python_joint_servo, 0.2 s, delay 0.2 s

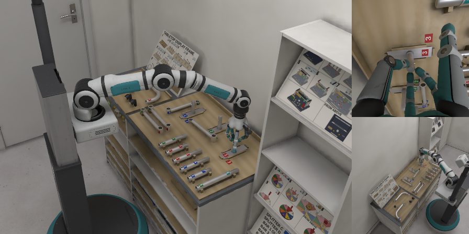R joints 19 72 44 0 66 -146, 744 -238 108, -3 1 -100, -60 80 3, 22, tips 0 -18 145, 97 -32 142, 12 16 146, -12 16 146, -91 -29 145. Torso joints 719. Base. Camera -228 -1590 1488, 34 72 -60, 91 -42 1
arm.servo_j([0.337, 1.252, 0.764, 0.005, 1.155, -2.549])
arm.gripper.move(0.022)
arm.move_thumb(0.000, -0.018, 0.145)
arm.move_index(0.097, -0.032, 0.142)
arm.move_middle(0.012, 0.016, 0.146)
arm.move_ring(-0.012, 0.016, 0.146)
arm.move_little(-0.091, -0.029, 0.145)
torso.move(0.719)
base.move(0.000, 0.000, 0.000)

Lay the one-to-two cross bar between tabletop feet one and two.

arm.servo_j([0.286, 1.104, 0.976, 0.003, 1.092, -2.234])
arm.gripper.move(0.052)
arm.move_thumb(0.000, -0.035, 0.147)
arm.move_index(0.110, -0.036, 0.132)
arm.move_middle(0.020, 0.027, 0.146)
arm.move_ring(-0.019, 0.026, 0.146)
arm.move_little(-0.111, -0.036, 0.131)
